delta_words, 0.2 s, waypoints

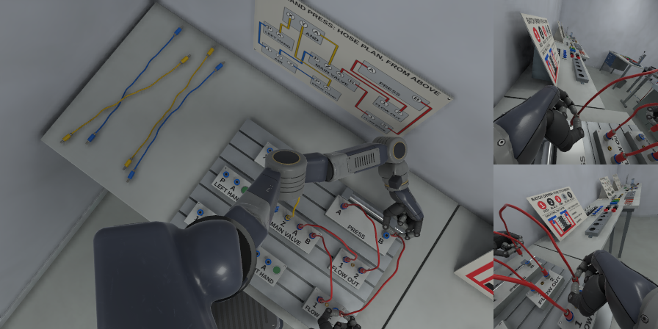R 245 1138 -152, 27 70 67, 93 0 -37, 2, tips 17 34 106, 19 58 108, 6 45 64, -10 43 56, -22 42 52. L 392 1128 38, -31 57 -76, -92 3 40, 2, tips 18 -34 107, 18 -57 108, 6 -45 62, -11 -43 56, -22 -42 51. Base. Camera 1237, 0 98 20, 100 0 0

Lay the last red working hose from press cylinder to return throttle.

R left 2 down 18 near 2 tipaway 0 close 2t500504498i501496498m500499500r500500500l500500500 L left 3 down 19 away 2 tipaway 0 close 2t500495497i501504497m500500501r500500500l501500501 B500500500
